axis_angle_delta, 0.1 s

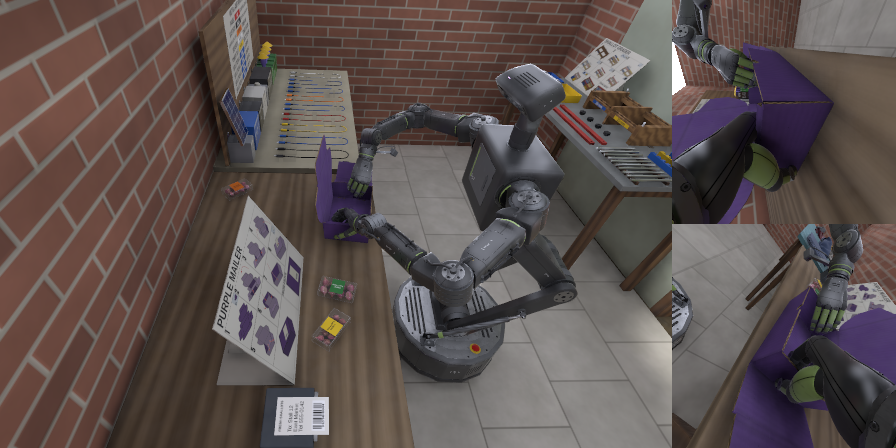R 476 -148 32, 22 0 -98, 4 100 1, 0, tips 15 41 124, 21 53 125, 3 53 126, -12 44 120, -27 49 109. L 550 76 31, 66 -11 -74, 14 99 -2, 30, tips 14 -23 124, 21 -68 125, 5 -69 126, -13 -69 121, -27 -70 109. Base. Camera 561 972 905, 0 -73 -68, -100 -4 4

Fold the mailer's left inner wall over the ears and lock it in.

right position: 0.1 -0.1 -0.3; rotation: -0.62 -0.78 -0.08 0.3; thumb: -0.1 2.8 -1.4; index: -0.1 -1.9 -0.9; middle: 0.2 -1.4 -0.8; ring: 0.1 -0.2 -0.1; little: 0.0 0.1 0.0
left position: 0.0 0.0 0.0; rotation: -0.15 -0.97 -0.19 0.5; gripper: 3.3; thumb: 0.1 0.2 0.0; index: 0.0 -0.1 0.0; middle: 0.0 -0.2 0.0; ring: 0.0 -0.2 0.0; little: 0.0 -0.4 0.0
base: 0.0 0.0 0.0
